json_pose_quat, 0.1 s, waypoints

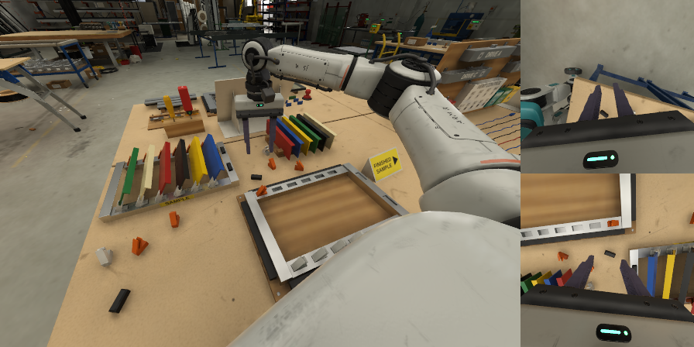R 532 -314 153, -2 0 -100, 47 88 -1, 64. L 391 350 168, 0 0 -100, 97 22 0, 29. Base. Head -34 43. Camera 139 -46 483, 60 -41 -68, -57 -82 0
{"right": {"position": [0.532, -0.314, 0.153], "rotation": [0.008, -0.242, -0.970, 0.003], "gripper": 0.064}, "left": {"position": [0.391, 0.350, 0.168], "rotation": [0.001, 0.623, 0.782, -0.001], "gripper": 0.029}, "base": [0.000, 0.000, 0.000], "head": [-0.601, 0.750]}

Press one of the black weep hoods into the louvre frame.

{"right": {"position": [0.550, -0.309, 0.077], "rotation": [0.001, -0.342, -0.940, 0.001]}, "left": {"position": [0.391, 0.350, 0.167], "rotation": [-0.004, 0.623, 0.782, 0.000]}, "head": [-0.599, 0.750]}
